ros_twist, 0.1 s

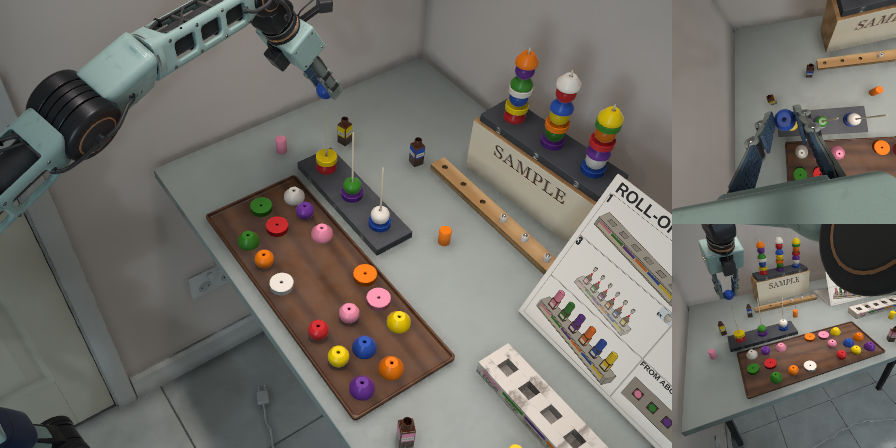R 842 157 237, 49 4 -87, 11 -99 1, 34. Camera 197 -749 1091, 39 53 -75, 80 -60 -1

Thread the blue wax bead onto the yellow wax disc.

twist: {linear: {x: -0.008, y: 0.000, z: -0.035}, angular: {x: 0.03, y: -0.02, z: 0.00}}
gripper: {position: 0.030}
